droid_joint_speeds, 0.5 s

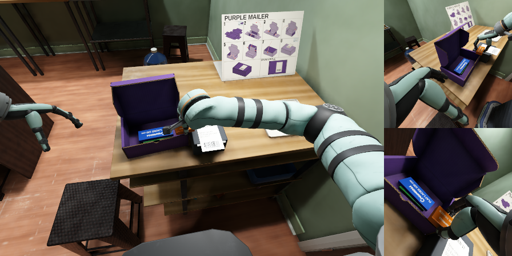R joints 65 40 -63 112 68 -104 107, 487 -57 930, 0 0 -100, 100 10 0, 29, tips 13 18 104, 18 59 105, 4 60 105. L joints 76 91 -75 109 139 -59 29, 435 259 1024, -42 -39 -82, -88 40 26, 81, tips 13 10 103, 18 -89 104, 3 -90 106. Torso joints 266. Base. Head -10 46. Camera 124 -13 1387, 61 -12 -78, -17 -99 2

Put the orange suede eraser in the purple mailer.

[0.19, -0.63, -0.09, -0.85, -0.23, 0.26, -0.21, 0.82, 0.000, 0.000, 0.000, 0.000, 0.000, 0.000, 0.000, 0.000, 0.000, 0.00, 0.00, 0.00, 0.01, -0.01, 0.00, 0.01, 0.00, 0.000, 0.000, 0.000, 0.000, 0.000, 0.000, 0.000, 0.000, 0.000, 0.000, 0.000, 0.000, 0.000, 0.00, 0.00]
